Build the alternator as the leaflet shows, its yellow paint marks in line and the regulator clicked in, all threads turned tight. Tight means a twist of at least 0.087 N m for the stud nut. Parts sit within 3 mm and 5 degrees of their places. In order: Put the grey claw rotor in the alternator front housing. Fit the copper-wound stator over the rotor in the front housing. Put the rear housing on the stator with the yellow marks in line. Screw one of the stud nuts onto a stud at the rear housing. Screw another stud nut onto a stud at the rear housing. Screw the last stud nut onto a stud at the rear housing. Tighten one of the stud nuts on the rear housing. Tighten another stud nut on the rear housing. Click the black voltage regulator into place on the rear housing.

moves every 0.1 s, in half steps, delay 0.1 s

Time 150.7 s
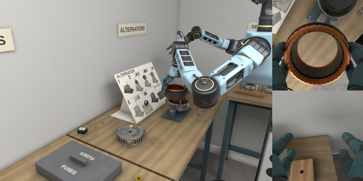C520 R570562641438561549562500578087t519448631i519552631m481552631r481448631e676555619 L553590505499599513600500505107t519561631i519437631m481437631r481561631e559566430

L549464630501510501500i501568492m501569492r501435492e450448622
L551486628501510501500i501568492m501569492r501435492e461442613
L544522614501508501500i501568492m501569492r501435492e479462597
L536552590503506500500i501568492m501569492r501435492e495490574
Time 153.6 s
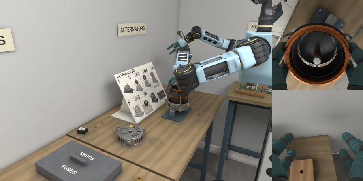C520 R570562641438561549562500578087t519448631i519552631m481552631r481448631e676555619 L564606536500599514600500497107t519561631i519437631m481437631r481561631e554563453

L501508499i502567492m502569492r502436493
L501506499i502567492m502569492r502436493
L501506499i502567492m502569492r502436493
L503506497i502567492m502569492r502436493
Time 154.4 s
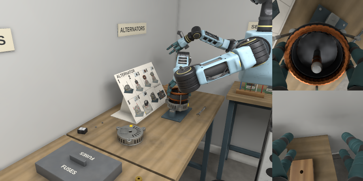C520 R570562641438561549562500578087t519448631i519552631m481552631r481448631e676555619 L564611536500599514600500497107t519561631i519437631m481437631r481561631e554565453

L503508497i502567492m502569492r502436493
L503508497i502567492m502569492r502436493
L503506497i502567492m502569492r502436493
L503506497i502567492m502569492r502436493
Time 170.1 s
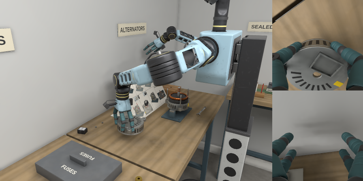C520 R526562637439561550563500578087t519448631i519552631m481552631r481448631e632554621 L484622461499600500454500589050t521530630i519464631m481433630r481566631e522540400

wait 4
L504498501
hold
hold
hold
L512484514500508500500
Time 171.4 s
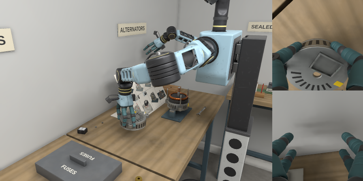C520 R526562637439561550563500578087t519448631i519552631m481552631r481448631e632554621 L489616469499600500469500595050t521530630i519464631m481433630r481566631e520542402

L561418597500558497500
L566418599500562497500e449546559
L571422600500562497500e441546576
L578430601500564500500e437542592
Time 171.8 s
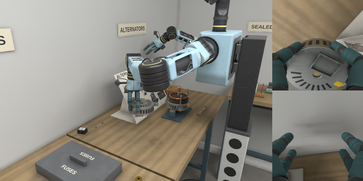C520 R526562637439561550563500578087t519448631i519552631m481552631r481448631e632554621 L499602485499600499503501600050t521530630i519464631m481433630r481566631e513549410

L584436601500566500500e438544609
L591444602500570500500e440532621
L595448601500570497500e442506631
L596454599500570497500e448476637
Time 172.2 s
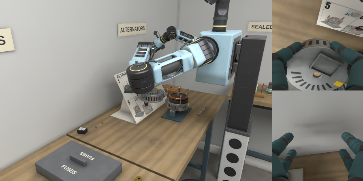C520 R527562637439561550563500578087t519448631i519552631m481552631r481448631e632554621 L514593503499600499543501590050t521530630i519464631m481433630r481566631e502555430

L598456598499570499500e455450641
L600462598499572499500e466430643
L605468596500572497500e484434645
L607476593500572497500e502454646
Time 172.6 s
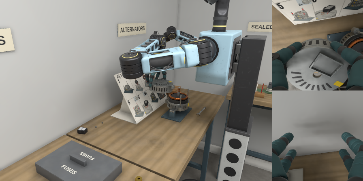C520 R527562637439561550563500578087t519448631i519552631m481552631r481448631e632554621 L531586520498600499576502565050t521530630i519464631m481433630r481566631e496545455

L610486590500570497500e517462644
L616498587500570497500e530464639
L618508581500570497500e544474635
L617516577500568497500
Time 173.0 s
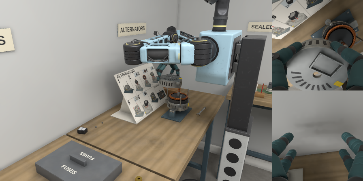C520 R527562637439561550563500578087t519448631i519552631m481552631r481448631e632553621 L547585534498600498595503532050t521530630i519464631m481433630r481566631e498540474

L609528570500564497500
L581546550501546496500
L549562529501528496500
L522562512
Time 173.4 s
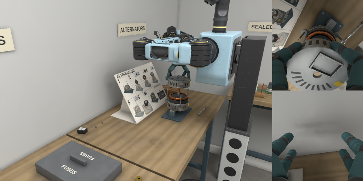C520 R527562637439561549563500578087t519448631i519552631m481552631r481448631e632554621 L565593546498600498600502497050t521530630i519464631m481433630r481566631e509541495

L507550501
L501530499
hold
hold
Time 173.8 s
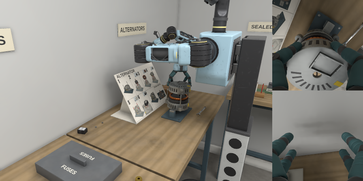C520 R527562637439561549563500578087t519448631i519552631m481552631r481448631e632554621 L565600546499600499600501495050t521530630i519464631m481433630r481566631e509544496

L500498497
hold
hold
hold
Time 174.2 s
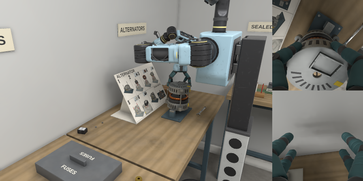C520 R527562637438561549563500578087t519448631i519552631m481552631r481448631e632554621 L565600546499600499600501496050t521530630i519464631m481433630r481566631e509544495

hold
L500496494
hold
hold
hold
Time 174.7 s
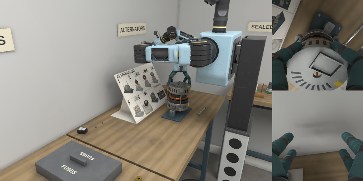C520 R527562637438561549563500578087t519448631i519552631m481552631r481448631e632554621 L565600546499600499600501496050t521530630i519464631m481433630r481566631e509544495

hold
L501500496497500500500
L500504497
L500508497
L500510497
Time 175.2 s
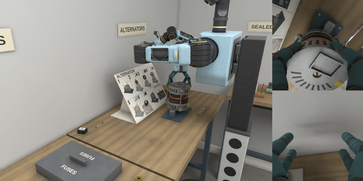C520 R527562637438561549563500578087t519448631i519552631m481552631r481448631e632554621 L565601546499600498600501496050t521530630i519464631m481433630r481566631e509545495

L500512497
L500512497
L500510497497500500500
L500510497
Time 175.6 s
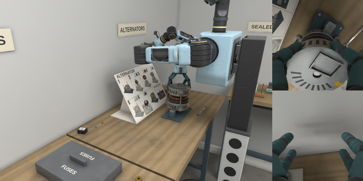C520 R527562637438561549563500578087t519448631i519552631m481552631r481448631e632554621 L565603546499600498600501496050t521530630i519464631m481433630r481566631e509546495

L500510497
L500512497500500500500
L500512497
L501510496
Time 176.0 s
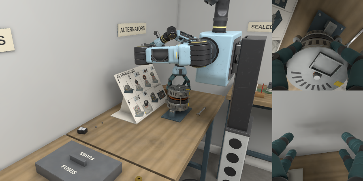C520 R527562637438561549563500578087t519448631i519552631m481552631r481448631e632554621 L565605546499600498600501496050t521530630i519464631m481433630r481566631e509547495

L501510496
L501510496
L500512497
L500512497
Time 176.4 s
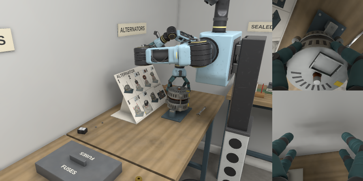C520 R527562637438561549563500578087t519448631i519552631m481552631r481448631e632554621 L565608546499600498600500496050t521530630i519464631m481433630r481566631e509548495

L500512497
L501510496
L501510496
L500508497
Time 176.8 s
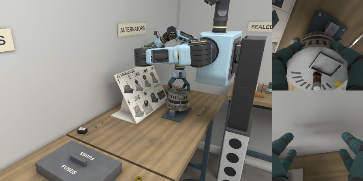C520 R527562637438561549563500578087t519448631i519552631m481552631r481448631e632554621 L565611546499600498600500496050t521530630i519464631m481433630r481566631e510549495

L500508497
L500506497
L501506496
L501508496
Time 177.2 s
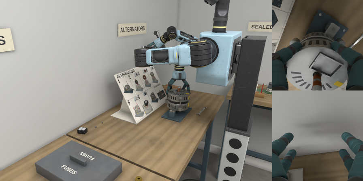C520 R527562637438561549563500578087t519448631i519552631m481552631r481448631e632554621 L565612546500600498600500496050t521530629i519464631m481433630r481566631e510550495

L500496497
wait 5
L503500497t498473491
Lt499484496i500539487m500553502r500444501
Lt499516503i500500502m500518505r500481505
Lt499547494i500460493m500488493r500513493
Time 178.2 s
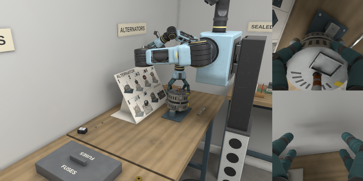C520 R527562637438561549563500578087t519448631i519552631m481552631r481448631e632554621 L565612546500600498600500496050t522531630i519464631m481433630r481566630e510550495

Lt499552489i500450486m500481488r500520488
Lt497541485i500452482m500478487r500522486
Lt498517491i500477488m500481487r500517488
Li500493496m500494496r500506496
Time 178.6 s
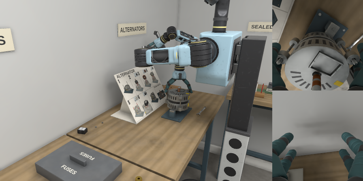C520 R527562637438561549563500578087t519448631i519552631m481552631r481448631e632554621 L565612546500600497600500496111t520581622i519421623m481418621r481582622e510550495

Lt500501499m500501500r500501499
hold
Lr500499500
Lm500499499
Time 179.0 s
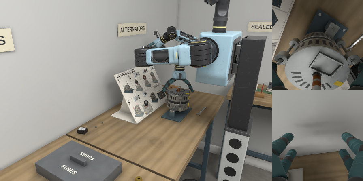C520 R527562637438561549563500578087t519448631i519552631m481552631r481448631e632554621 L565612546499600497600501496111t519584620i519414619m481416620r481585619e510550495

Lm500498499
L500488497r500502499
L500474497
L500450497
L500432497
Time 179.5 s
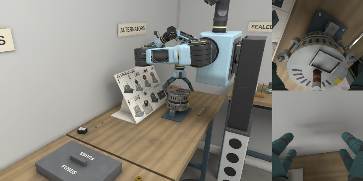C520 R527562637438561549563500578087t519448631i519552631m481552631r481448631e632554621 L565608546499600497600500496111t519584620i519414619m481414619r481586619e509548495

L501426496
L503432497
L503452497
L500474497500500500500
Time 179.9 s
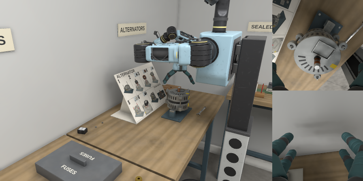C520 R527562637438561549563500578087t519448631i519552631m481552631r481448631e632554621 L565597546499600498600501496111t519584620i519414619m481414619r481586619e509544495

L500490497
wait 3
Lt500500501i500502501m500502501r500498501
Lt500495504i500507505m500507505r500493505
Lt500487508i500514509m500514509r500486509
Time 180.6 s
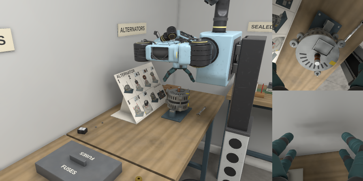C520 R527562637438561549563500578087t519448631i519552631m481552631r481448631e632554621 L565595546499600497600500496111t519585620i519415619m481415619r481585619e509542495

Lt500484510i500517511m500517511r500483511
Lt500487507i500514508m500514508r500486508
hold
hold
